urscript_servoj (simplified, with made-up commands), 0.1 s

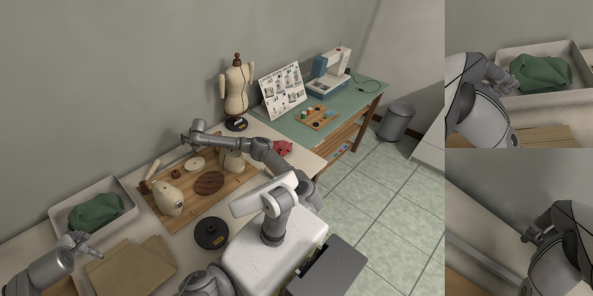R joints 65 39 -54 72 48 -66 43, 845 -217 51, 0 0 -100, 100 4 0, 66, tips 9 -6 134, 16 105 136, 7 47 80, -11 43 72. L joints 48 125 -55 117 -57 34 -153, 481 420 252, 11 -41 -91, -97 -26 0, 104, tips 9 10 133, 25 -112 135, 6 -113 135, -11 -113 131. Torso joints 607. Base. Camera -129 322 1063, 56 -46 -69, -66 -75 -3
right: servoj([1.1387, 0.6791, -0.9398, 1.2653, 0.8393, -1.1584, 0.7568])
right: rq_move(92)
right: set_thumb([0.009, -0.006, 0.134])
right: set_index([0.016, 0.105, 0.136])
right: set_middle([0.007, 0.047, 0.080])
right: set_ring([-0.011, 0.043, 0.072])
left: servoj([0.8402, 2.1868, -0.9594, 2.0345, -0.9934, 0.5853, -2.6676])
left: rq_move(0)
left: set_thumb([0.009, 0.010, 0.133])
left: set_index([0.025, -0.112, 0.135])
left: set_middle([0.006, -0.113, 0.135])
left: set_ring([-0.011, -0.113, 0.131])
set_torso([0.607])
set_base([0.000, 0.000, 0.0000])

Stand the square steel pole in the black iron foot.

right: servoj([1.1371, 0.6763, -0.9410, 1.2635, 0.8366, -1.1560, 0.7580])
right: rq_move(122)
right: set_thumb([0.010, 0.003, 0.134])
right: set_index([0.016, 0.096, 0.136])
